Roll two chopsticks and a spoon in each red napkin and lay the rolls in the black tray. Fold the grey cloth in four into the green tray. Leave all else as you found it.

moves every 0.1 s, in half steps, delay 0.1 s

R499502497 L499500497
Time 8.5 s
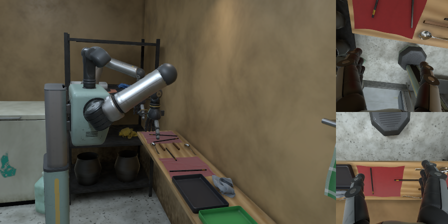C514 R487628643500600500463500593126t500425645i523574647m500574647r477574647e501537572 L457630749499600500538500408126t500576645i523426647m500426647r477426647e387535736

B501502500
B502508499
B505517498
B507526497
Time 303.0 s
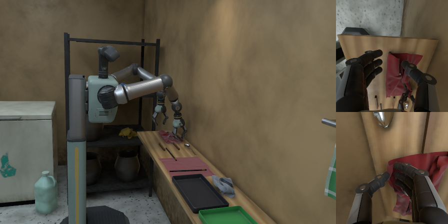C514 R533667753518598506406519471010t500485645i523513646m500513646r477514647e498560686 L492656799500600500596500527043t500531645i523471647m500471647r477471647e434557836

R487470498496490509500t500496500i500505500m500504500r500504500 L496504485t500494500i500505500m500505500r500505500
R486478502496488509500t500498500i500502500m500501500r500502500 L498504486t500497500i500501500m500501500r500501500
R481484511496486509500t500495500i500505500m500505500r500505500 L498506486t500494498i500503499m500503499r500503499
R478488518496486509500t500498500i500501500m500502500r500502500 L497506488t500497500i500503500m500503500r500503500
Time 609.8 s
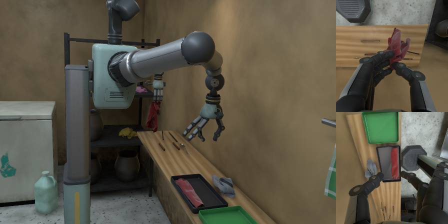C514 R551595532500600500405500469036t500472645i523600632m500526647r477602629e524506466 L486601750500600499479500598000t500506643i523495645m500489647r477494645e420517721

hold
hold
hold
hold
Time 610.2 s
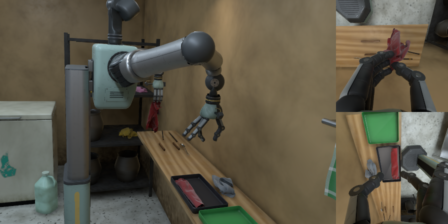C514 R551595532500600500405500469036t500472645i523600632m500526647r477602629e524506466 L486601750500600499479500598000t500506643i523495645m500489647r477494645e420517721

hold
hold
hold
hold
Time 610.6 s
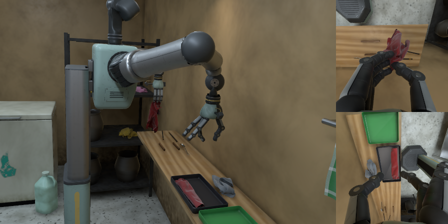C514 R551595532500600500405500469036t500472645i523600632m500526647r477602629e524506466 L486601750500600499479500598000t500506643i523495645m500489647r477494645e420517721

hold
hold
hold
hold
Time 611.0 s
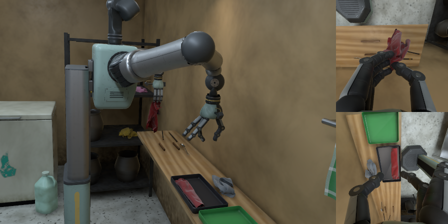C514 R551594532500600500405500469036t500472645i523600632m500526647r477602629e524506466 L486601750500600499479500598000t500506643i523495645m500489647r477494645e420517721

hold
hold
hold
hold
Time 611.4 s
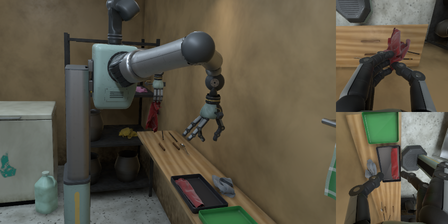C514 R551594532500600500405500469036t500472645i523600632m500526647r477602629e524506466 L486601750500600499479500598000t500506643i523495645m500489647r477494645e420517721

hold
hold
hold
hold
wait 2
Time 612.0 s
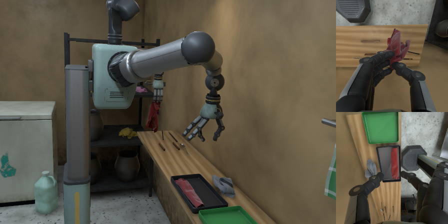C514 R551594532500600500405500469036t500472645i523600632m500526647r477602629e524506466 L486601750500600499479500598000t500506643i523495645m500489647r477494645e420517721

hold
hold
hold
hold
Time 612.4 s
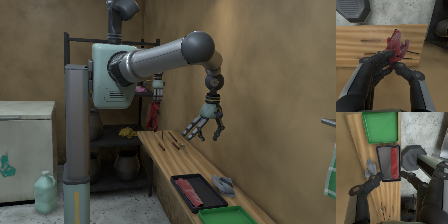C514 R551594532500600500405500469036t500472645i523600632m500526647r477602629e524506466 L486601750500600499479500598000t500506643i523495645m500489647r477494645e420517721

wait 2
Rt500494502i500501499m500506501r500497502
Rt500480505i500494505m500520504r500489509
Rt500464503i500484511m500532503r500479514
Rt500459498i500478512m500540498r500476514
Rt500471496i500482509
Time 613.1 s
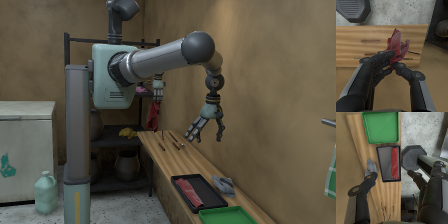C514 R551594532500600500405500469084t500449650i523589640m500551651r477588640e524506466 L486601750500600499479500598000t500506643i523495645m500489647r477494645e420517721

Rt500484496i500489504m500516496
Rt500490497m500506498r500496502
Rt500494498
Rt500497499
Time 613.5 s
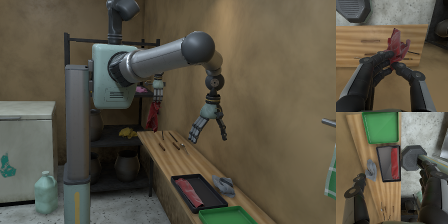C514 R551594532500600500405500469126t500426646i523574646m500573647r477575646e524506466 L486601750500600499479500598000t500506643i523495645m500489647r477494645e420517721

R497502501t500501500i500498500m500499500r500498500 L497500496500502500500
R496508514506500501500i500499500m500499500r500499500 L502500487500508500500
R495516529514500504500t500505502i500497501m500497501r500498501 L507498477498516499500
R494524541519500507500t500502500i500497500m500498500r500498500 L510498465496522498500
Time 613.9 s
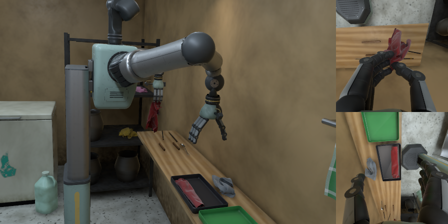C514 R550596535499600505405500469126t500426646i523572647m500572647r477573647e525507466 L486601747500600499485501599000t500506643i523495645m500489647r477494645e420517721

R493526548521500508500t500504499i500495500m500495500r500495500 L513498459495526497500
R493528552523500507500i500496500 L515496454495530497500
R493528552523500507500t500503499i500496500m500496500r500496500 L516496452495530496500
R493526548523500507500t500503500i500496500m500496500r500496500 L517496450495530496500
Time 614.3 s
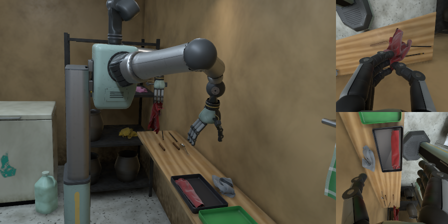C514 R549602547493598520405500469118t500431645i523566647m500567647r477567647e527512466 L490600738501600495507505600000t500506643i523495645m500489647r477494645e420517721

R493524543523500507500t500503500i500496500m500496500r500496500 L515494450495530496500
R493524539523500507500t500504500i500496500m500496500r500496500e499516497 L518492449494530495500
R493524539522500506500i500496500m500496500r500497500e502518496 L518494449494528495500
R495524539522500506500t500503500i500496500m500496500r500497500e504524497 L518492449495528496500
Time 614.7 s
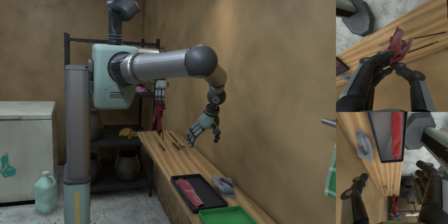C514 R548607557488592536405500469109t500435645i523561647m500561647r477562647e528516466 L494599727503599490529508595000t500506643i523495645m500489647r477494645e421517721

R494526537522502506500t500503500i500496500m500496500r500497500 L519490445495528496500
R494526535522502506500t500504500i500496500m500496500r500497500 L518488442494528495500t500495498
R492524536522500506500t500504500i500496500m500496500r500497500 L518488442494528493500
R491524538523500507500t500504500i500496500m500496500r500497500 L520486439496528494500i500501500
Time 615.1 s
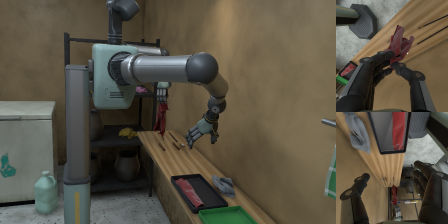C514 R547612566484585550405500470100t500439645i523556647m500557647r477559647e529522466 L499596715504599486549510586000t500506643i523495645m500489647r477494645e424514721

R493522539522500506500t500503500i500496500m500496500r500497500 L522484440496528494500r500501500
R493522539522500506500t500503500i500497500m500496500r500496500 L523484438494526493500
R492520540522500506500t500503500i500496500m500496500 L523484438494526493500
R488518543521500508500t500504500r500496500 L521484437496526494500e523472493
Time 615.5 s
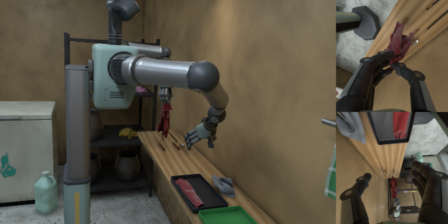C514 R545617575479575563405500469092t500442645i523552647m500552647r477555647e531528468 L505592701506598482567510574000t500506643i523496645m500489647r477495645e428511721

R488518545519500507500t500504500i500496500m500497500r500496500 L522484435496524494500t500495498
R486518549522500506500t500504500r500496500e517526521 L523482433498524495500
R486518553522502506500t500504500i500497500m500497500r500496500 L524482430499524493500
R483518559522502506500t500504500r500496500 L527478424499524493500t500494498
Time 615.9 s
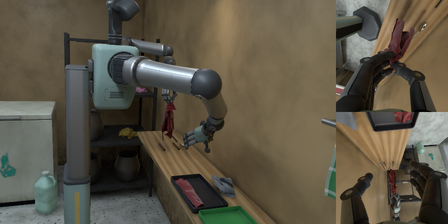C514 R543620585476565572405500469086t500446645i523549647m500550647r477551647e533533471 L510589688506598480578508562000t500506643i523496645m500489647r477495645e433506719

R484518561522500506500t500504500i500497500m500497500r500496500 L527476420497524492500
R484516561522500506500t500504500i500498500 L526476422497524492500i500501499m500508497
R483516560522500506500t500504500i500497500m500497500r500496500 L528476422498524495500r500501500
R482514556520502505500t500504500 L526476426498522495500
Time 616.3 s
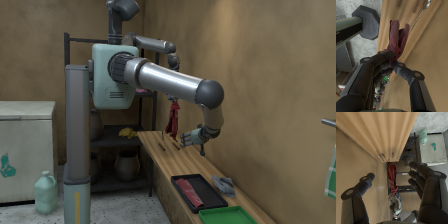C514 R539624601473549583405500469078t500450645i523546647m500546647r477546647e538544480 L517583669507597477590503544000t500505643i523497645m500489647r477495645e445499715

R484514552517502506500t500504500i500497500m500497500r500497500 L524478431498520495500i500501500
R484512548515500505500 L520482439499518493500
R488510539512500503500t500499500i500499500m500499500e508526530 L515486450498514495500
R492506523508502502500t500503500i500498500m500498500r500498500e505512518 L507492470499508497500
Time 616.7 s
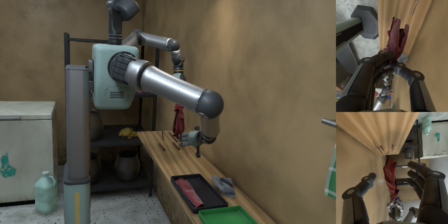C514 R537626611471539587405500469073t500453645i523543647m500544647r477544647e539551486 L522579657508597476594500533000t500505643i523497645m500489647r477496645e451495712

Rt500501500i500499500m500499500r500499500e502504505 Lm500509497
R498502499500500500500i500499500 L498500499
Rt500505500i500497500m500497500r500497500
Rt500499500i500500499m500500499r500500499 Lt500494497
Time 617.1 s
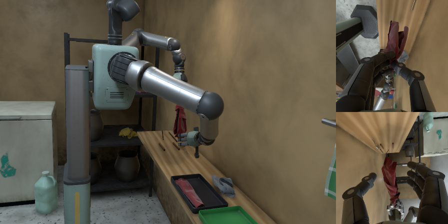C514 R536626613471537588405500469070t500455645i523542647m500543647r477542647e540553488 L523578654508597476595500531000t500506643i523497645m500489647r477496645e453494711

Rt500501500i500501500r500501500
R499502497m500501500
R499502497r500501500
hold
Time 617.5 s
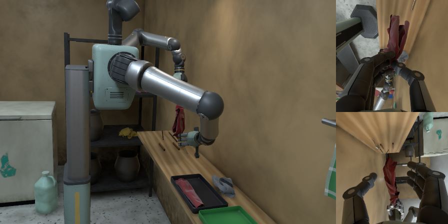C514 R536626613471537588405500469070t500455645i523543647m500543646r477543647e540553488 L523578654508597476595500531000t500505643i523497645m500489647r477496645e453494711

hold
hold
hold
hold
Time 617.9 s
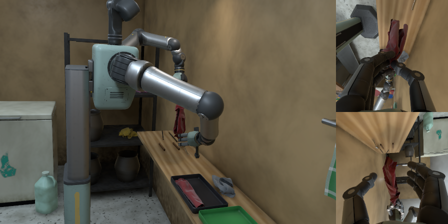C514 R536626613471537588405500469070t500455645i523543647m500543647r477543647e540553488 L523578654508597475595500531000t500505643i523497645m500489647r477496645e453494711

hold
hold
hold
hold
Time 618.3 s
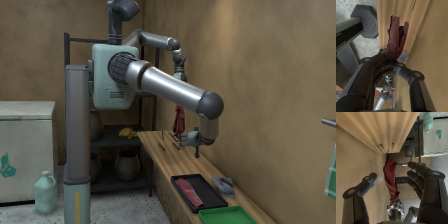C514 R536626613471537588405500469070t500455645i523543647m500543647r477543647e540553488 L523578654508597475595500531000t500505643i523497645m500489647r477496645e453494711

hold
hold
hold
hold
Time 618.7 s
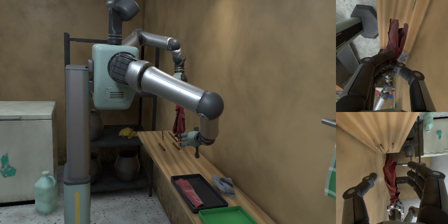C514 R536626613471537588405500469070t500455645i523543647m500543647r477543647e540553488 L523578654508597476595500531000t500505643i523497645m500489647r477496645e453494711

hold
hold
hold
hold
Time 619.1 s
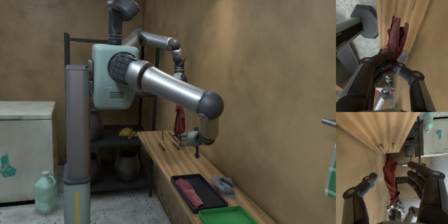C514 R536626613471537588405500469070t500455645i523543647m500543647r477543647e540553488 L523578654508597476595500531000t500505643i523497645m500489647r477496645e453494711

hold
hold
hold
hold
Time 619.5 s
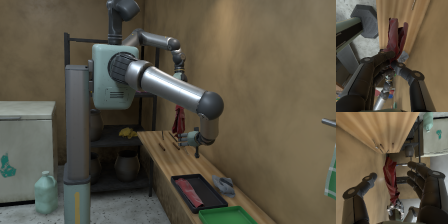C514 R536626613471537588405500469070t500455645i523543647m500543647r477543647e540553488 L523578654508597476595500531000t500505643i523497645m500489647r477496645e453494711

hold
hold
hold
hold
